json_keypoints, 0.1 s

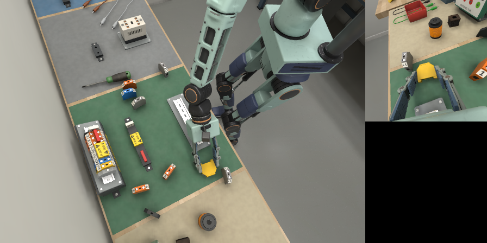R 359 449 30, -17 64 -75, 97 26 0, 54. Base. Camera 533 599 803, -12 -38 -92, -99 9 9
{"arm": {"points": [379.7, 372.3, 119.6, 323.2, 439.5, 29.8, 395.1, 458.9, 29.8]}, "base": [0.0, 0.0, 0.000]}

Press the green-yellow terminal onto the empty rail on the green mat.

{"arm": {"points": [381.7, 371.1, 157.5, 330.9, 439.8, 67.6, 391.8, 456.2, 67.8]}}
